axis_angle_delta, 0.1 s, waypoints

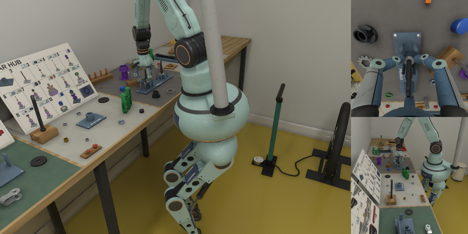R 188 -300 850, 0 0 -100, 42 -91 0, 24, tips 0 -21 147, 17 10 147, -17 10 147. Base. Camera 106 1101 1428, -4 -86 -50, -100 7 -4

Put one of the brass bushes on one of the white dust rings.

position: 0.0 0.0 2.0; rotation: 0.94 0.32 -0.08 0.5; gripper: 2.5; thumb: 0.0 0.1 0.0; index: 0.0 0.0 0.0; middle: -0.1 0.1 0.1
base: 0.0 0.0 0.0
